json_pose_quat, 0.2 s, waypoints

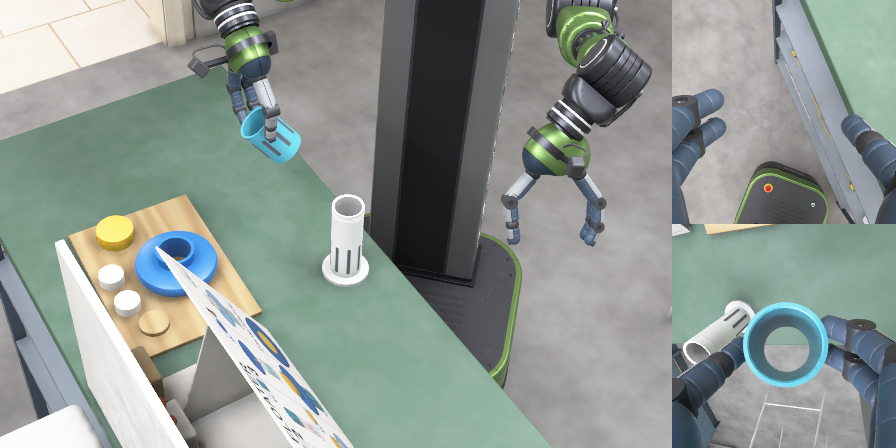R 464 -206 1102, 17 20 -97, -72 -64 -26, 49, tips 0 -32 145, 12 33 147, -12 33 147. L 547 236 1071, 45 14 -88, 29 -96 0, 86, tips 0 52 145, 12 -51 147, -12 -51 147. Base. Camera 1631 163 2145, -68 -15 -72, -23 97 3
{"right": {"position": [0.464, -0.206, 1.102], "rotation": [0.126, -0.906, 0.403, -0.035], "gripper": 0.049, "thumb": [0.000, -0.032, 0.145], "index": [0.012, 0.033, 0.147], "middle": [-0.012, 0.033, 0.147]}, "left": {"position": [0.547, 0.236, 1.071], "rotation": [0.035, -0.960, -0.142, -0.238], "gripper": 0.086, "thumb": [0.000, 0.052, 0.145], "index": [0.012, -0.051, 0.147], "middle": [-0.012, -0.051, 0.147]}, "base": [0.000, 0.000, 0.000]}

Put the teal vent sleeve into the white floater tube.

{"right": {"position": [0.483, -0.163, 1.120], "rotation": [0.070, -0.937, 0.315, -0.130], "gripper": 0.034, "thumb": [0.000, -0.021, 0.142], "index": [0.012, 0.022, 0.145], "middle": [-0.012, 0.021, 0.145]}, "left": {"thumb": [0.000, 0.053, 0.145]}}
